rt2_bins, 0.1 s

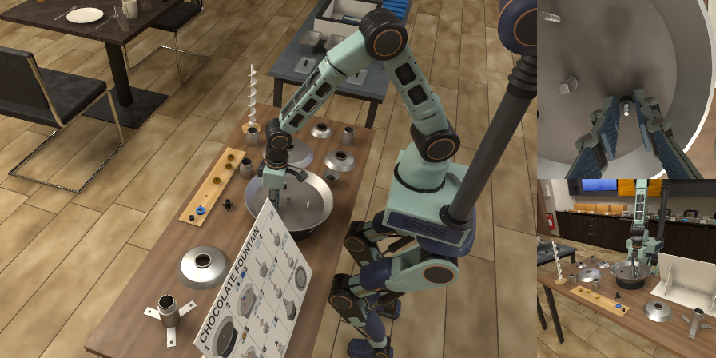R 423 179 808, 0 0 -100, -14 99 0, 20. Base. Camera 166 1033 1777, 22 -69 -69, -94 -34 4

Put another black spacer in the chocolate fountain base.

0 128 128 128 128 128 128 197 128 128 128
